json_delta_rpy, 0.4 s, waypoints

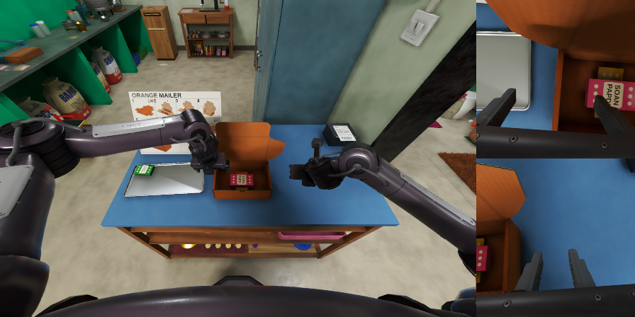R 510 -228 950, 60 -3 -80, -3 -100 2, 35. L 542 99 916, 31 0 -95, -1 -100 0, 107. Base. Head 0 50. Camera 133 -1 1477, 64 0 -77, 0 -100 0

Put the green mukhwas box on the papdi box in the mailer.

{"right": {"position": {"x": -0.3, "y": 0.3, "z": 0.2}}, "left": {"position": {"x": 1.6, "y": 162.1, "z": -5.2}, "rotation": {"roll": -0.2, "pitch": -0.1, "yaw": 0.5}, "grip": 0.91}, "base": {"forward": 0.0, "left": -0.1, "turn_left": 0.0}}
